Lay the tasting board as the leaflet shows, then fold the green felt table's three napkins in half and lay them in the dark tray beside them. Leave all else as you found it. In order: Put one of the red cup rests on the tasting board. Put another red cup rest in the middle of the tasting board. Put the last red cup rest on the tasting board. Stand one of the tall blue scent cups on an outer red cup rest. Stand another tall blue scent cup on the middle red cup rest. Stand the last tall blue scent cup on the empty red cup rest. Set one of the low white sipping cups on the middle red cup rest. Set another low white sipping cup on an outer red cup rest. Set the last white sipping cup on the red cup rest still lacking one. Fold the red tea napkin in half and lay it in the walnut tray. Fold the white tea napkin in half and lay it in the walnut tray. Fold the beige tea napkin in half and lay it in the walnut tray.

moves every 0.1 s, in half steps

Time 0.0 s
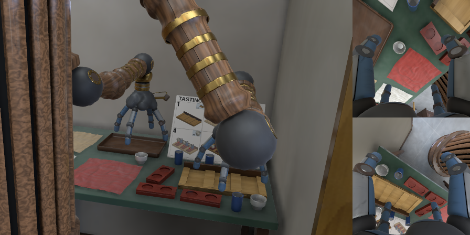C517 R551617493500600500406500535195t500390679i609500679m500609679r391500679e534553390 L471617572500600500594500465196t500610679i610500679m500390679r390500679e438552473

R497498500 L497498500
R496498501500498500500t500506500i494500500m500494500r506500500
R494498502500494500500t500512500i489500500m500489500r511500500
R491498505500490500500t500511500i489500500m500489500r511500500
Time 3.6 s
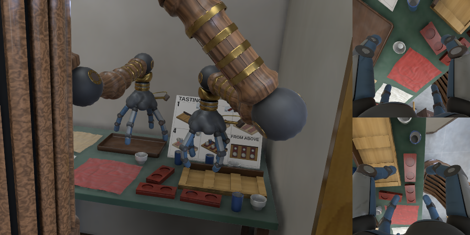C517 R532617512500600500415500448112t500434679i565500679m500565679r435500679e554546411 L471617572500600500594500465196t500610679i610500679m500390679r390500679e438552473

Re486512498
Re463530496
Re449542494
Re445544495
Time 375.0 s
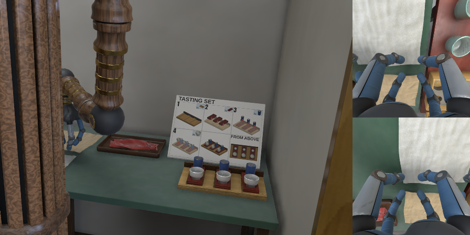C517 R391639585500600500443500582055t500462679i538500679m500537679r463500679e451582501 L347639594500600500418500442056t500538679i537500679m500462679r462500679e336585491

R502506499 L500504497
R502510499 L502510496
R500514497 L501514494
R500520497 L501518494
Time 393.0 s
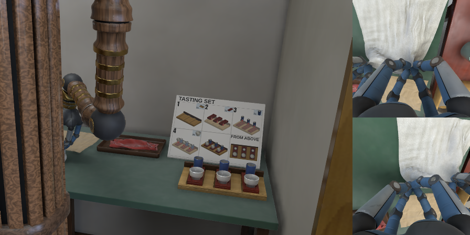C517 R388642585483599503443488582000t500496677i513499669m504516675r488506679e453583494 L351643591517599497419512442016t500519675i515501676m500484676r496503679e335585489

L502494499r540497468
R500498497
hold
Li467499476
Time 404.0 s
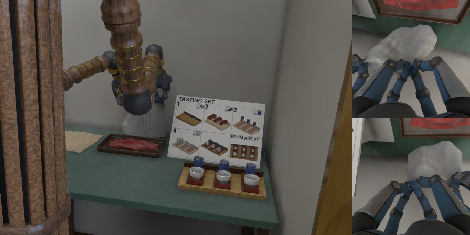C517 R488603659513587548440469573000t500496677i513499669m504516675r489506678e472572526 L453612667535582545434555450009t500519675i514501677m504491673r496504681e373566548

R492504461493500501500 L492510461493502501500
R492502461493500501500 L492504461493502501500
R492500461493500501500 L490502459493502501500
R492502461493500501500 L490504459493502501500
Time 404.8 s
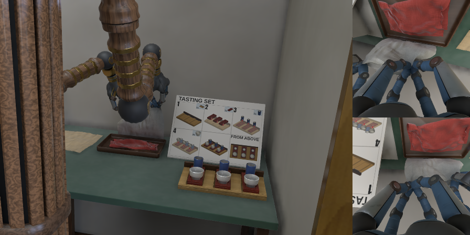C517 R485605642512592538440476576000t500496677i513499669m504516675r489506678e470576517 L449614650535587535431549447009t500519675i514500677m504491673r496504681e368572540

R491506463491502502500 L492508461491502502500
R491508463490500500500 L493508462491502502500
R491508463490500500500 L492508461491504502500
R491510463490500503500 L492510461491504502500
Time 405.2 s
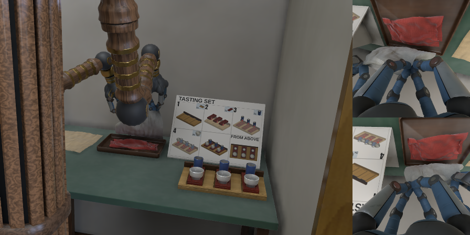C517 R484607634511594532441480578000t500496677i513499669m504516675r489506678e469577514 L448617641535589529430545445009t500519675i514500677m504491673r496504681e367574537

R491512463490500503500 L490512462491502502500
R493512462488500502500 L491512463490502503500
R491514463488500502500 L491514463488504502500
R492516468490502500500 L492518465490504500500
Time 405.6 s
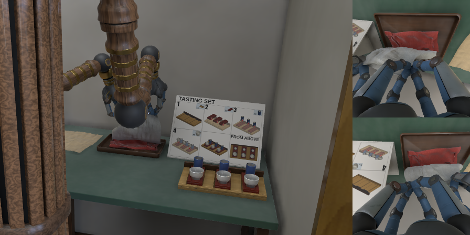C517 R482610626510596525441485579000t500496677i513499669m504516675r489506678e468578511 L447620633534592521428540443009t500519675i514500677m504491673r496504681e365575534

R493520469490502500500 L492520468491504502500t500481488
R492522468488500502500 L492522468490504503500
R493526469487500503500 L493526469488504502500
R494526474490500503500 L495528471488504502500
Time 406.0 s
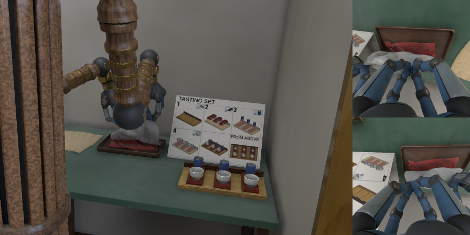C517 R481616620508598517442491581000t500496677i513499669m504516675r489506678e467579509 L445625626533593513426535443009t500519675i514500677m504490673r496504681e364576532

R494528477491500502500 L493530475488502502500
R495530478491500502500 L494530479491502502500
R495528484491502502500 L495528484493502501500
R497524487493502501500 L496526485494502499500i466500474
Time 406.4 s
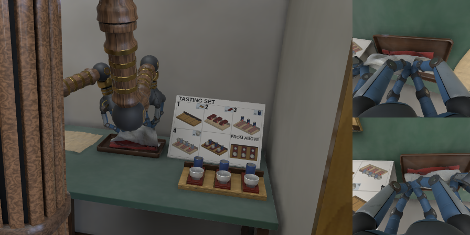C517 R480623616507599511442495582000t500496677i513499669m504516675r489506678e467580507 L445632622532594507425530442009t500519675i514500677m504490673r496504681e364576531

R497516490494500499500 L497518490496502501500
R497512493 L497512493
L499504496
hold
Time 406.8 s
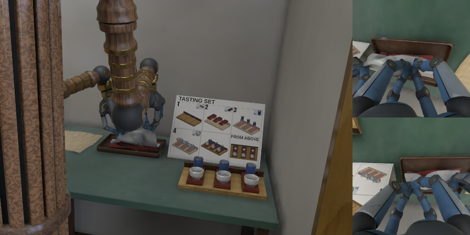C517 R480625615507599509442497582000t500496677i513499669m504516675r489506678e466580507 L445635621532595505424529442009t500519675i514500677m504490673r496504681e363577531

hold
hold
R496504495498500501500 L495504494497500500500
R494512492497500503500 L491510489
R494514492497500503500 L492514486497502500500
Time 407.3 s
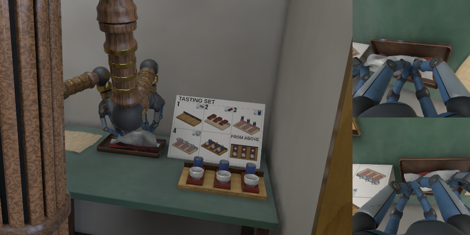C517 R479627614506600508442497582000t500496677i513499669m504516675r489506678e466580507 L444637620532595504424528441009t500519675i514500677m504490673r496504681e363577531

R492514493497500503500 L493514488
R492514493497500503500 L493514488
R492514493497500503500 L492514486498502501500
R494512492 L492512486
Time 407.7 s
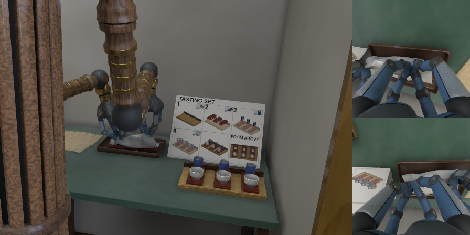C517 R478630613504600506442498582000t500496677i513499669m504516675r489506678e466580507 L442640617532595502423527442009t500519675i514500677m504490673r496504681e362578529

R493512495497500503500 L491512489497500500500
R495512507 L495508497496500501500
R499510518497500503500 L498504507496502501500
R502510524497500503500 L500502513496502501500
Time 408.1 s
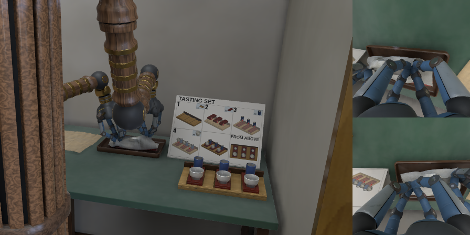C517 R478633615503600503442499582000t500496677i513499669m504516675r489506678e467579509 L442642617531595499422525442009t500519675i514500677m504490673r496504681e362577530

R501508527497500503500 L497502512496502501500e518490519
R500508526497500503500 L499500511496502501500
R500508526497500503500 L499502511
R500508526497500503500 L499502511497500500500
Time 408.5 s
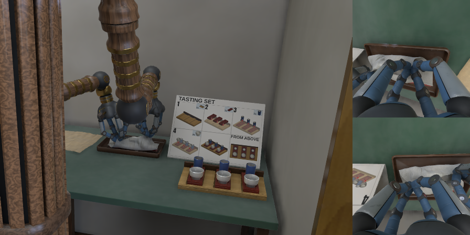C517 R478636621501600500442500582000t500496677i513499669m504516675r489506678e468577516 L442643620531595496422523442009t500518675i514500677m504490673r496504681e365576533

R500508526 L499500511496502501500
R501512520500500503500 L499502511
R501514514 L500504510
R500514513 L500504510
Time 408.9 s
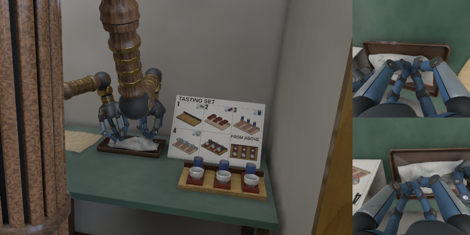C517 R479639626499600499442500582000t500496677i513499669m504516675r489506678e470574522 L442644623530595494421521442009t500518675i514500677m504490673r496504681e367574537

R500514513 L500504510
R501514514 L500506510
R501514514 L500506510
R500514516 L502504512
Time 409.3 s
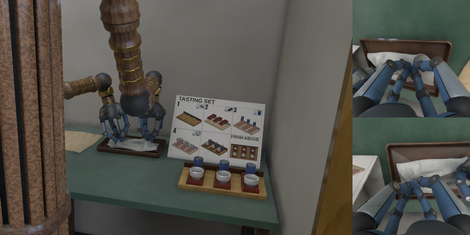C517 R479643629499600499442500582000t500496677i513499669m504516675r489506678e470572525 L442645626530595494421521442009t500518675i514500677m504490673r496504681e368572539

R501514514 L502504512
R501514514 L500504510
R500514513 L500504510
R500514513 L500504510
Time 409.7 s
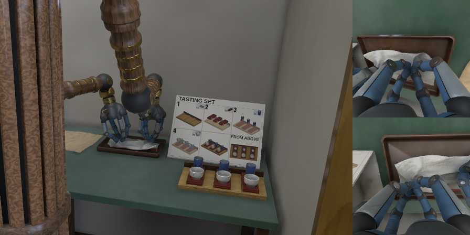C517 R479646633499600499442500582000t500496677i513499669m504516675r489506678e471570528 L443647628530595494421521442009t500518675i514500677m504490673r496504681e369571542

R500514513 L500504510
R501508507
R498500501
L497498497
